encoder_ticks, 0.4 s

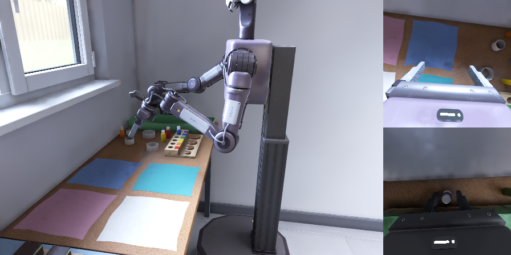R joints 51 11 29 34 65 -53 -3, 568 -551 48, 0 -34 -94, -100 -2 0, 46. L joints 5 5 -12 119 3 -93 9, 528 170 186, 50 -1 -87, 0 -100 1, 110. Torso joints 770. Base. Camera 109 1301 606, 14 -94 -33, -99 -15 1
2625,2173,2379,2432,2788,1446,2018,46,2101,2108,1915,3398,2086,993,2155,110,770,0,0,2048

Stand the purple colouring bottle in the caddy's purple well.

2626,2175,2383,2423,2777,1452,2028,43,2101,2108,1915,3398,2087,993,2155,110,770,0,0,2048
